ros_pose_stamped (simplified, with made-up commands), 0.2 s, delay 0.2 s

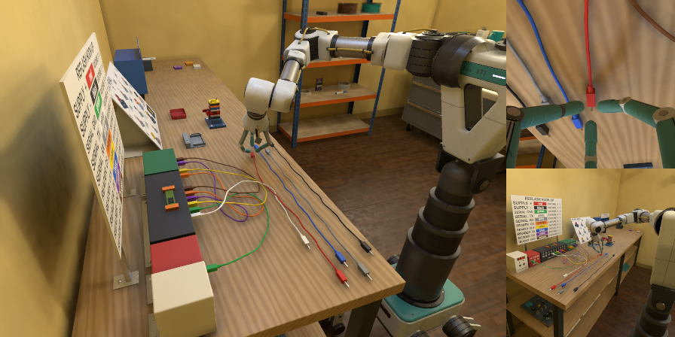R 504 -436 39, -11 -49 -87, 74 -62 25, 19, tips 0 -16 200, 14 8 200, -14 8 200. Base. Camera 836 505 567, -28 -80 -53, -94 33 0
pose: {position: {x: 0.5040, y: -0.4359, z: 0.0394}, orientation: {x: 0.886, y: 0.384, z: -0.154, w: 0.208}}
gripper: {position: 0.0192}
thumb: {thumb_x: 0.0000, thumb_y: -0.0158, thumb_z: 0.1998}
index: {index_x: 0.0141, index_y: 0.0082, index_z: 0.1998}
middle: {middle_x: -0.0136, middle_y: 0.0082, middle_z: 0.1995}
base: {forward: 0.0000, left: 0.0000, turn_left: 0.000}

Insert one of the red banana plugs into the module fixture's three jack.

pose: {position: {x: 0.5050, y: -0.4357, z: 0.0217}, orientation: {x: 0.883, y: 0.390, z: -0.151, w: 0.212}}
gripper: {position: 0.0195}
thumb: {thumb_x: 0.0000, thumb_y: -0.0164, thumb_z: 0.1996}
index: {index_x: 0.0141, index_y: 0.0081, index_z: 0.1998}
middle: {middle_x: -0.0137, middle_y: 0.0083, middle_z: 0.1994}
base: {forward: 0.0002, left: 0.0000, turn_left: 0.000}
